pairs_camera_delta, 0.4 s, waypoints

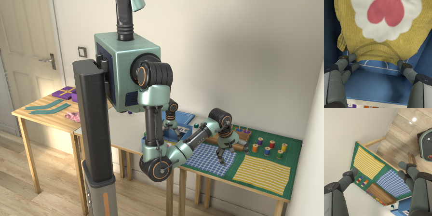R 319 213 1310, 38 73 56, -92 38 13, 92, tips 0 -55 146, 12 54 147, -12 54 147. L 51 195 1862, 0 90 45, -94 -15 31, 90, tips 0 53 146, 12 -56 147, -12 -52 147. Base. Camera 1819, 0 -90 -44

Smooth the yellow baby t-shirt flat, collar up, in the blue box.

R: position x=+0 y=+0 z=+0 grip=+1 thumb thumb_x=+0 thumb_y=+0 thumb_z=+0 index index_x=+0 index_y=+0 index_z=+0 middle middle_x=+0 middle_y=+0 middle_z=+0 | L: position x=+6 y=+1 z=-1 rotation rx=+0.0 ry=+0.0 rz=+0.1 grip=+2 thumb thumb_x=+0 thumb_y=+1 thumb_z=+0 index index_x=+0 index_y=-2 index_z=-1 middle middle_x=+0 middle_y=-1 middle_z=+0 | base forward=+0 left=+0 turn_left=+0.0
